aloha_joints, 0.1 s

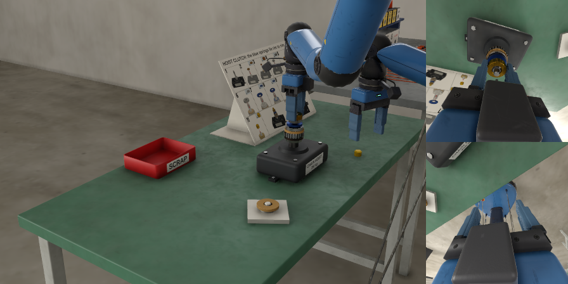R joints -25 -7 113 0 -107 24, 361 -85 157, 0 1 -100, 1 -100 -1, 80. L joints -25 28 69 0 -98 -129, 556 -2 167, 0 0 -100, -44 90 0, 40. Torso joints 845. Base. Camera -533 915 650, 80 -47 -37, -51 -86 -1
[-0.429, 0.494, 1.205, -0.002, -1.702, -2.257, 0.43, -0.431, -0.118, 1.980, 0.004, -1.859, 0.425, 0.85, 0.845, 0.000, 0.000, 0.000]

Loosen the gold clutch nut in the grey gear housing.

[-0.427, 0.494, 1.203, 0.000, -1.701, -1.788, 0.32, -0.432, -0.118, 1.980, 0.004, -1.859, 0.425, 0.85, 0.845, 0.000, 0.000, 0.000]
